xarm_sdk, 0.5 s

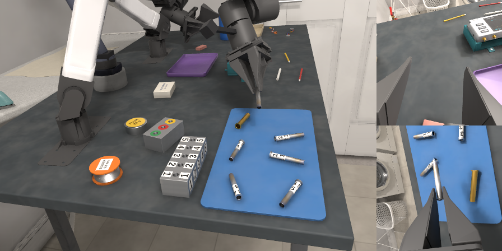R 432 -236 969, 35 -52 -78, -89 7 -45, 11. L 265 325 996, 89 -22 -39, -35 -90 -28, 75. Camera 447 -806 1204, -23 85 -48, 97 21 -10
right.set_servo_cartesian([432.1, -235.7, 968.6, -149.9, -25.9, -108.5])
right.set_gripper_position(121)
left.set_servo_cartesian([265.4, 324.9, 996.1, -144.5, -61.4, -53.1])
left.set_gripper_position(850)

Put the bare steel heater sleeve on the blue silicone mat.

right.set_servo_cartesian([452.9, -227.2, 954.7, -164.2, -34.4, -86.8])
right.set_gripper_position(107)
